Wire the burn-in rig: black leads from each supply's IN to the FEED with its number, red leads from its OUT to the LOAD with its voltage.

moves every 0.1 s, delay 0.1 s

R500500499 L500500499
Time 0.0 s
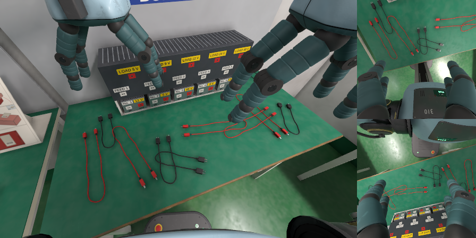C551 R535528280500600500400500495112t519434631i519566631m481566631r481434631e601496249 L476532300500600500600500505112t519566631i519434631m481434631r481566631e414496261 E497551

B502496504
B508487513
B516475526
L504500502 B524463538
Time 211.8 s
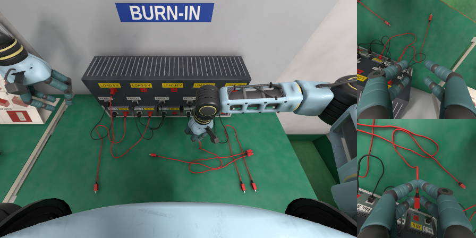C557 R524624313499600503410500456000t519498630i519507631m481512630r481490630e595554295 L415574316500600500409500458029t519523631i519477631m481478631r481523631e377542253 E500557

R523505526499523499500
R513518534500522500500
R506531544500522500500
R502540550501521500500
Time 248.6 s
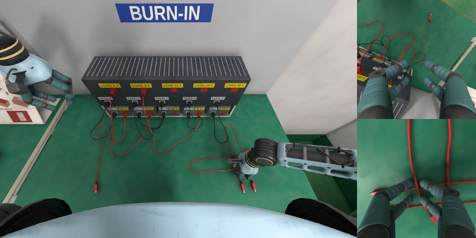C557 R571658286500600500504500600019t518482631i519517631m481516631r481483631e626560255 L415574316500600500409500458028t518522631i519478631m481478631r481522631e377543254 E500557

Ri500499500m500500499r500501500
R501497499t500506498i500491497m500490497r500510497
R500493499t500513496i500481493m500480493r500519493
R500486499t500519492i500473487m500472487r500527487
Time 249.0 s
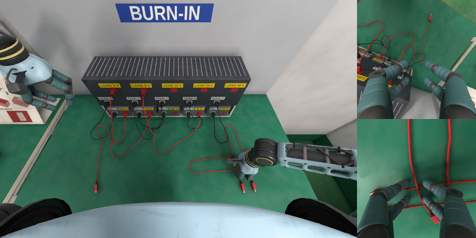C557 R571658286500600500504500600023t518479631i519518630m481519630r481481630e626560254 L415574316500600500409500458028t518522631i519478631m481478631r481522631e377543254 E500557

R500482499t500496502i500507503m500507503r500493503
R500479500
R500479500i500516506
R500485499m500507502
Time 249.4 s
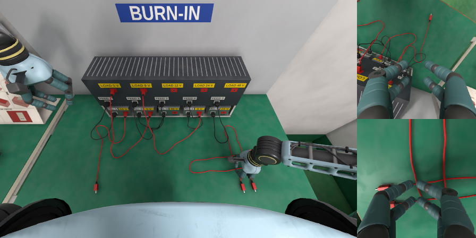C557 R571653286500600500504500600011t518484630i519511629m481512629r481487629e627558252 L415574316500600500409500458028t518522631i519478631m481478631r481522631e377543254 E500557

hold
Rr500499500
hold
hold
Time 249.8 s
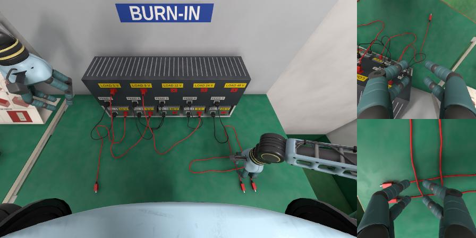C557 R571649286500600500504500600023t518480631i519519631m481519631r481481631e628557250 L415574316500600500409500458028t518522631i519478631m481478631r481522631e377543254 E500557

R501490500
R502480501
R503475504
R504477507
R507483513500499500500
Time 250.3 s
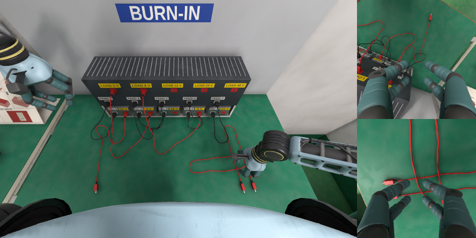C557 R571644286500600500504500600023t518480631i519519631m481519631r481481631e628556248 L415574316500600500409500458028t518522631i519478631m481478631r481522631e377543254 E500557

R510490517500497500500
R513498523501495500500
R516505527501493500500
R518513532501492500500
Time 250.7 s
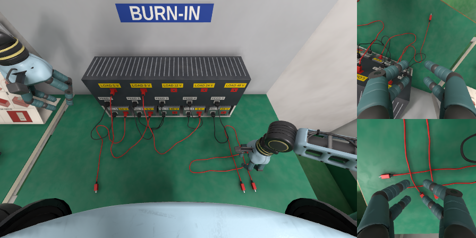C557 R574640292500600500501500600023t518480631i519519631m481519631r481481631e628554247 L415574316500600500409500458028t518522631i519478631m481478631r481522631e377543254 E500557

R520518535500491500500
R517521531500492500500e494505522
R513520523501493500500e495503518
R508514513
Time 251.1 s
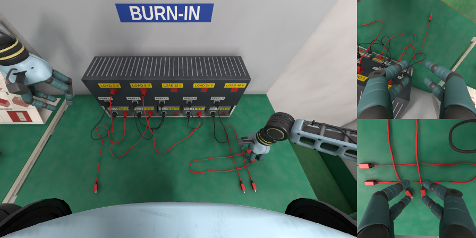C557 R580645302500600499492501600023t518480631i519519631m481519631r481481631e627556253 L415574316500600500409500458028t518522631i519478631m481478631r481522631e377543254 E500557

hold
hold
hold
hold
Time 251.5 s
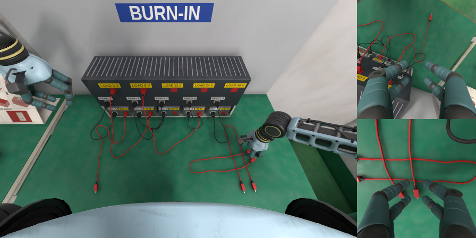C557 R582649306500600501488499599023t518480631i519519631m481519631r481481631e626556255 L415574316500600500409500458028t518522631i519478631m481478631r481522631e377543254 E500557

hold
R500505499500499500500
R501511498499498500500
R501517498499497500500
R501520499
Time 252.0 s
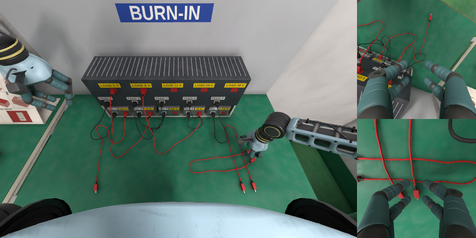C557 R582650306500600500487500599023t518480631i519519631m481519631r481481631e626556256 L415574316500600500409500458028t518522631i519478631m481478631r481522631e377542254 E500557

R501519499
R500515499
R500509499
R500505499
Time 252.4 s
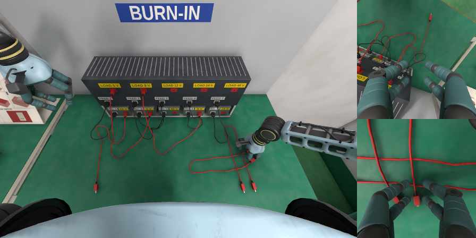C557 R582656306500600499485500599023t518480631i519519631m481519631r481481631e625559259 L415574316500600500409500458028t518522631i519478631m481478631r481522631e377542254 E500557

hold
R500501499
Rt500505500i500495500m500495500r500505500
hold
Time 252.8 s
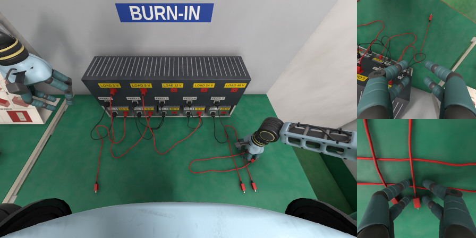C557 R582658306500600500485500599023t518481631i519519631m481519631r481481631e625559259 L415574316500600500409500458028t518522631i519478631m481478631r481522631e377543254 E500557

Rt500505500i500494500m500495500r500506500
Rt500505500i500494500m500495500r500506500
Rt500505500i500494500m500495500r500506500
Rt500505500i500494500m500495500r500507499
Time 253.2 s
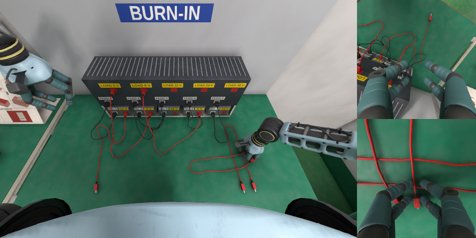C557 R582658306500600499486501599010t518487631i519513631m481513631r481483632e625559259 L415574316500600500409500458028t518522631i519478631m481478631r481522631e377543254 E500557

Rt500505500i500494500m500494500r500508499
Rt500505500i500494500m500499500r500508499
Rt500506500i500494500r500504499
R500499500t500507499i500493499
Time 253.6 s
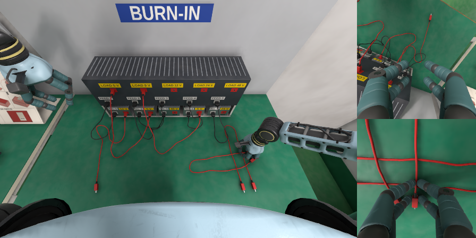C557 R582657306500600499486501599001t518491632i519508632m481511632r481484633e625559260 L415574316500600500409500458028t518522631i519478631m481478631r481522631e377543254 E500557

R500495500t500504498i500495498m500496499r500506498
R500488500t500521488i500470481m500470483r500531483
R500481500t500535473i500453455m500452458r500549459
R500476499t500543459i500449432m500448436r500553437
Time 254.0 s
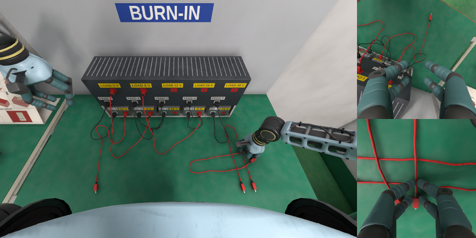C557 R582655305500600500485500599000t518492632i519508632m481510632r481487632e625558258 L415574316500600500409500458028t518522631i519478631m481478631r481522631e377542254 E500557

R500475499i500449432
R500481499t500540462i500451434r500552438
Rt501536467i500451435
hold
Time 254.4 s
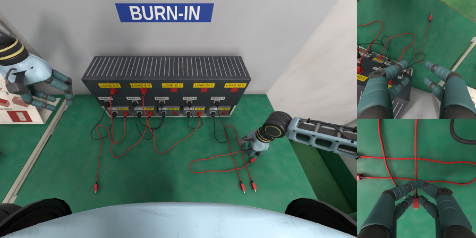C557 R582648306500600500485500599000t518498628i519506631m481509631r481488631e626556255 L415574316500600500409500458028t518522631i519478631m481478631r481522631e377543254 E500557

hold
hold
hold
R493498507501491499500
R486495516501481499500
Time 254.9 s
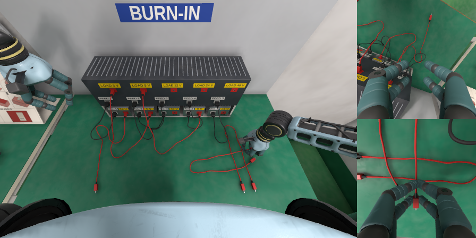C557 R582648306500600500485500599000t519498628i519506631m481509631r481488631e626556255 L415574316500600500409500458028t518522631i519478631m481478631r481522631e377542254 E500557

R480488523501468498500
R478482526501459498500
R479476525501454498500e490494525 L500500499
R481473522501451498500
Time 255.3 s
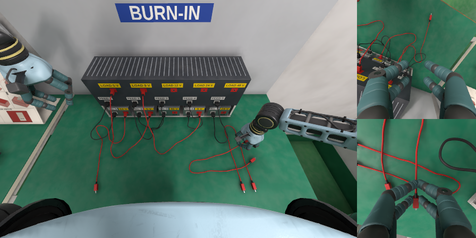C557 R576644313502600501452500588000t519498628i519506631m481509631r481488631e624557261 L415574316500600500409500458028t518522631i519478631m481478631r481522631e377542254 E500557

R482472521501451499500
R482472521502451499500
R482477523502452499500
R481483525502455499500
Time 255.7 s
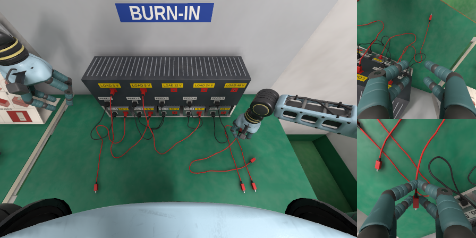C557 R570635321502600503413500549000t519498628i519506631m481509631r481488631e621554268 L415574316500600500409500458028t518522631i519478631m481478631r481522631e377543254 E500557

R483497530502459500500
R486512534502465500500
R491528536501476500500e477509529
R496538536501487500500e474513529
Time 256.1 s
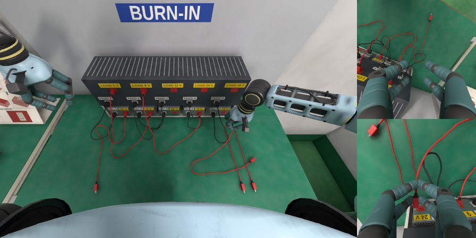C557 R565635331500600505400500506000t519498628i519506631m481509631r481488631e617554275 L415574316500600500409500458028t518522631i519478631m481478631r481522631e377543254 E500557

R499540528
R501535519
R501524509
hold
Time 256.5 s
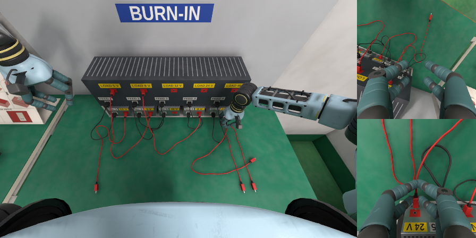C557 R564647340500600505400500498000t519498628i519506631m481509631r481488631e609559283 L415575316500600500409500458028t518522631i519478631m481478631r481522631e377543253 E500557

hold
hold
hold
hold
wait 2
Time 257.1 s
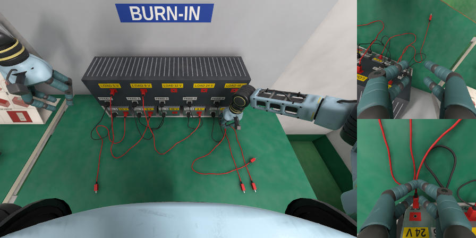C557 R564649341500600506400500498000t519498628i519506631m481509631r481488631e608560284 L415575316500600500409500458028t518522631i519478631m481478631r481522631e377543253 E500557

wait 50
R500499503
R501499507
R501499510
R501499510
R500500509
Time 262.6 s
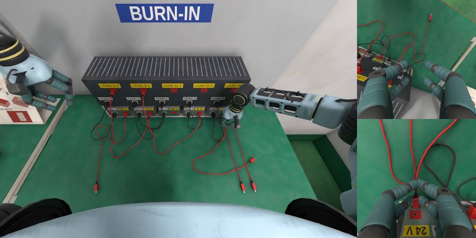C557 R564649343500600506400500498000t519498628i519506631m481509631r481488631e607561285 L415575316500600500409500458028t518522631i519478631m481478631r481522631e377543253 E500557

R500500508
R500500507
R500499507
R501499507501501500500
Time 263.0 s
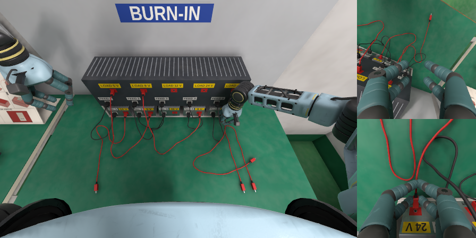C557 R564649346500600506400500498000t519498628i519506631m481509631r481488631e606561286 L415575316500600500409500458028t518522631i519478631m481478631r481522631e377543253 E500557

R501498508502501500500
R500498508503500500500t499535468
R500498510505500500500
R500499512505500500500
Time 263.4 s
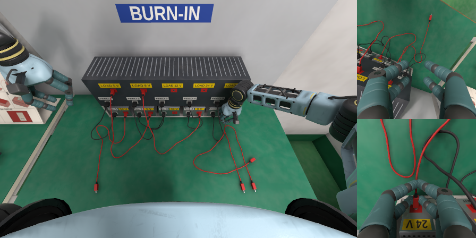C557 R564649348500600507400500499000t519498628i519506631m481509631r481488631e605562288 L415574316500600500409500458028t518522631i519478631m481478631r481522631e377543254 E500557

R500499513505500500500
R500498513504500500500
R500499509503500500500t501535468
R500499506
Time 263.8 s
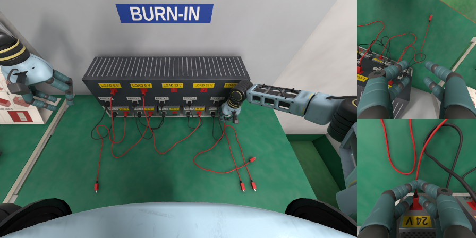C557 R564649350500599510400500499000t518498628i519506631m481509631r481488631e604562289 L415575316500600500409500458028t518522631i519478631m481478631r481522631e377543255 E500557

R500499504
hold
R500499504
hold
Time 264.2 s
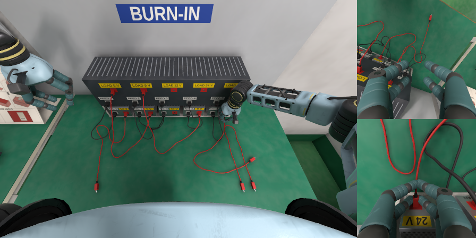C557 R564649350500599512400500499000t519498628i519506631m481509631r481488631e605562288 L415575316500600500409500458028t518522631i519478631m481478631r481522631e377543255 E500557

hold
R500498502
R500498499i500451436m500449438r500552440
Rt500526480i500457456m500455457r500546458
Rt500503497i500483487m500481488r500521488
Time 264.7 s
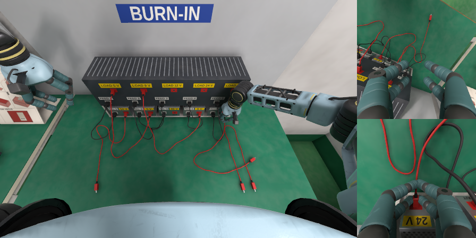C557 R564649349500599512400500499000t519498628i519506631m481509631r481488631e605562287 L415575316500600500409500458028t518522631i519478631m481478631r481522631e377543254 E500557

Rt500485503i500510499m500507499r500496499
Rt500483503i500515500m500511500r500493500
Rt500483503m500511500r500492500
Rt500492501i500509501
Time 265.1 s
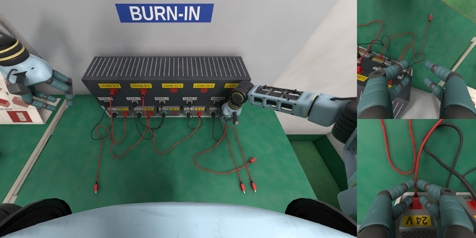C557 R564649349500599512400500499008t519487630i519511630m481514631r481484631e606561286 L415575316500600500409500458028t518522631i519478631m481478631r481522631e377543254 E500557

R500500498t500499500m500502500r500498500
R500498497
R500489492r500501500
R501479484
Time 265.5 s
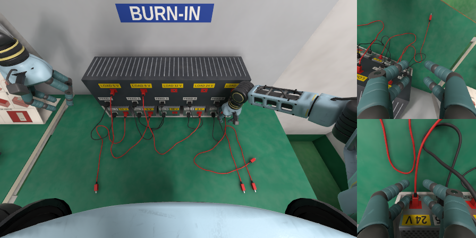C557 R564649349500599513400500499024t519480631i519520631m481520631r481479631e606561286 L415575316500600500409500458028t518522631i519478631m481478631r481522631e377543253 E500557

R502472469500502500500e521483483
R505470455499505500500
R511474440498515500500
R519479430496524501500
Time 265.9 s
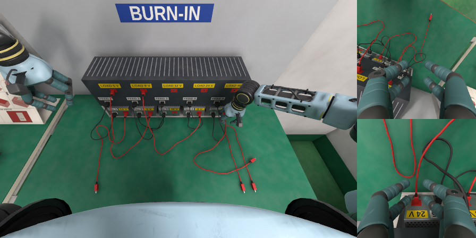C557 R565641341500599513400500501024t519480631i519520631m481520631r481480631e612557281 L415575316500600500409500458028t518522631i519478631m481478631r481522631e377543253 E500557

R525487426495533501500
R529494427494538502500
R532504428494542503500
R534513429494543503500
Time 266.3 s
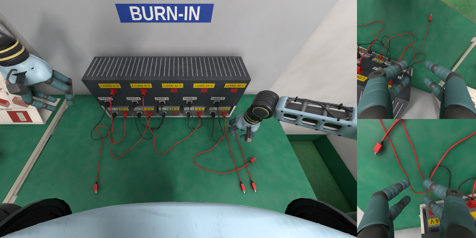C557 R572636319503600509405500532024t519480631i519520631m481520631r481480631e623554265 L415575316500600500409500458028t518522631i519478631m481478631r481522631e377543254 E500557

R532522436494539503500
R527528447495532503500
R519530463496523502500
R512528477498516501500
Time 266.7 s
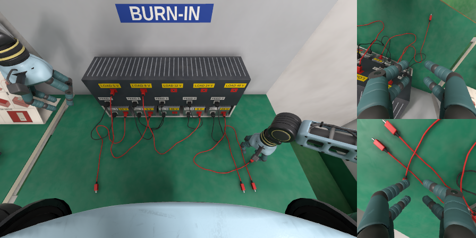C557 R582642298501600502428499569024t519480631i519520631m481520631r481480631e629554247 L415575316500600500409500458028t518522631i519478631m481478631r481522631e377543254 E500557

R506520488499509501500
hold
hold
hold
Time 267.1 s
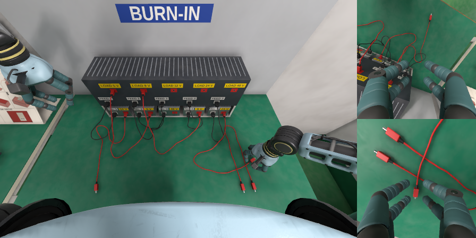C557 R584649292500600500438500579024t519480631i519520631m481520631r481480631e629554244 L415575316500600500409500458028t518522631i519478631m481478631r481522631e377543254 E500557

hold
hold
R500505500
R501511500500499500500
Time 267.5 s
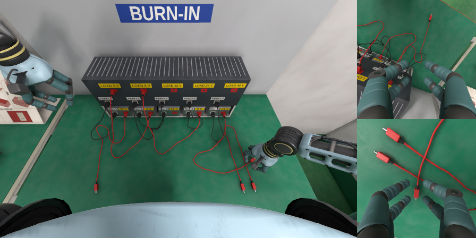C557 R585649292500600500439500579024t519480631i519520631m481520631r481480631e629554244 L415575316500600500409500458028t518522631i519478631m481478631r481522631e377543254 E500557

R501517500499498500500
R500520500
R500519500
R500515499
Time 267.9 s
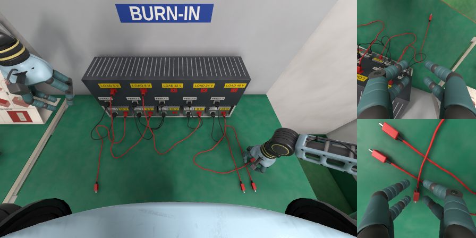C557 R585654292500600500437500578024t519480631i519520631m481520631r481480631e628555247 L415575316500600500409500458028t518522631i519478631m481478631r481522631e377543254 E500557

R500509499
R500505499
hold
hold
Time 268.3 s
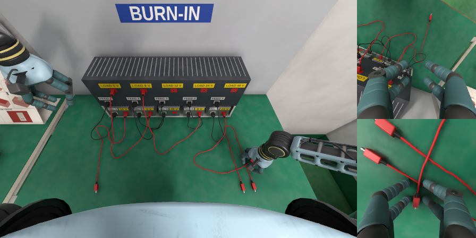C557 R585658292500600499437500578024t519480631i519520631m481520631r481480631e628557249 L415575316500600500409500458028t518522631i519478631m481478631r481522631e377543254 E500557

Rt500505500i500495500m500495500r500505500
hold
Rt500505500
Rt500505500i500495500m500495500r500506500
Rt500505500i500495500m500495500r500506499
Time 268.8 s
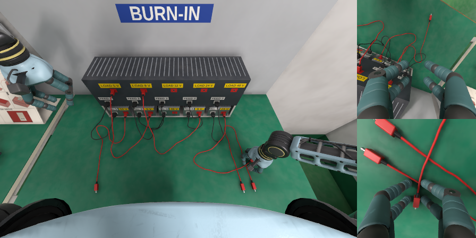C557 R585658292500600499437501578015t519485631i519516631m481516631r481481632e628557249 L415575316500600500409500458028t518522631i519478631m481478631r481522631e377543254 E500557

Rt500505500i500495500m500495500r500507499
Rt500505500i500495500m500495500r500507499
Rt500505500i500495500m500495500
Rt500505500i500495500m500500499r500502500
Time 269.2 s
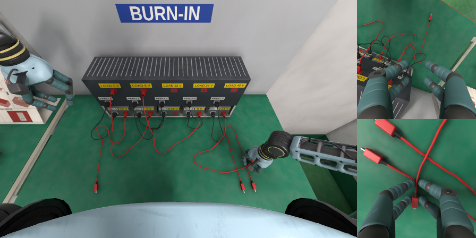C557 R585658292500600499437501578005t519490631i519511631m481511631r481484632e628557249 L415575316500600500409500458028t518522631i519478631m481478631r481522631e377543254 E500557

Rt500506499i500494499m500501499r500502499
Rt500507499i500493499
Rt500502499
Ri500492499
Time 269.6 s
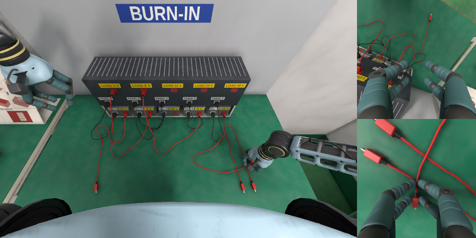C557 R585658292500600499437500578001t519493632i519510632m481512631r481484632e628557249 L415575316500600500409500458028t518522631i519478631m481478631r481522631e377543254 E500557

Ri500491498m500500501
hold
Rt500520489i500472483m500475487r500526487
Rt500535475i500455458m500456463r500545465
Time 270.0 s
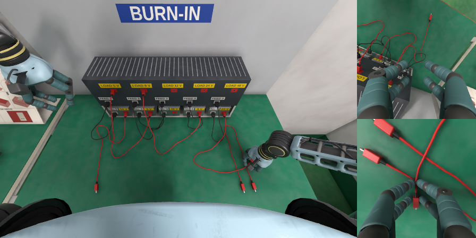C557 R585658293499600500437500578001t519491632i519508633m481513632r481485631e628557249 L415575316500600500409500458028t518522631i519478631m481478631r481522631e377543254 E500557

Rt500543460i500450432m500450440r500551442
R501501498i500450433m500451441r500550443
R500498499t500540463i500451435
R500494499m500452442
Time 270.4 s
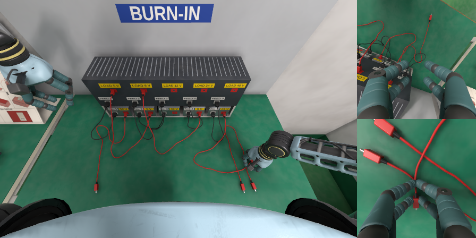C557 R585658292499600500437500578000t519494630i519505631m481510630r481488630e628557249 L415575316500600500409500458028t518522631i519478631m481478631r481522631e377543254 E500557

R501488498
R501481499
R500476499
R500475499
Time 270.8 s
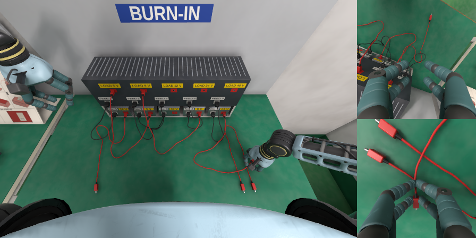C557 R585655292500600499437500578000t519494630i519505631m481510630r481488630e628556247 L415575316500600500409500458028t518522631i519478631m481478631r481522631e377543254 E500557

R500482499
R500490499
hold
hold
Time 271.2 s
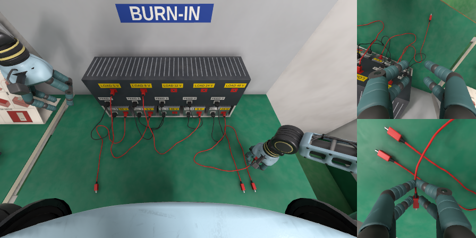C557 R585648292500600500437500578000t519494630i519505631m481510630r481488630e629554244 L415575316500600500409500458028t518522631i519478631m481478631r481522631e377543254 E500557

hold
R491492506501497500500
R481484512501494499500
R468473521501488499500
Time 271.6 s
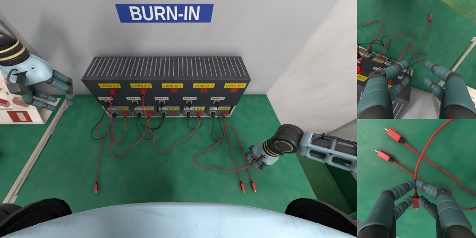C557 R583647293500600500436500577000t519494630i519505631m481510630r481488630e629554244 L415575316500600500409500458028t518522631i519478631m481478631r481522631e377543254 E500557

R458466527501483500500e491500540
R452461531501479500500
R449459533501476500500
R449458533501474500500
